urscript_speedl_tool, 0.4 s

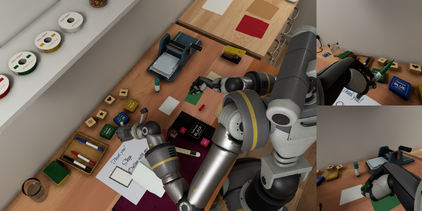R 149 1149 829, -70 68 -22, -33 -4 94, 3, tips 13 27 104, 13 47 105, 6 38 52, -8 36 47, -18 35 43. L -160 1168 643, -17 82 54, 97 4 25, 6, tips 12 -29 104, 18 -48 105, 0 -47 105, -11 -45 102, -23 -43 92. Camera 1267, -1 84 55, 100 1 0

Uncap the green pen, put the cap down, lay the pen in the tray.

speedl(in_tool([-0.146, 0.000, -0.041, -0.46, -0.06, 0.52]), a=5) # right
rq_move(255) # right
set_thumb([0.000, 0.000, 0.000]) # right
set_index([0.000, 0.000, 0.000]) # right
set_middle([0.000, 0.000, 0.000]) # right
set_ring([0.000, 0.000, 0.000]) # right
set_little([0.000, 0.000, 0.000]) # right
speedl(in_tool([-0.039, -0.125, 0.011, 0.27, -0.24, -0.63]), a=5) # left
rq_move(255) # left
set_thumb([-0.002, 0.000, 0.000]) # left
set_index([0.000, 0.000, 0.000]) # left
set_middle([0.001, 0.003, -0.003]) # left
set_ring([0.000, 0.000, 0.000]) # left
set_little([0.000, 0.000, 0.000]) # left
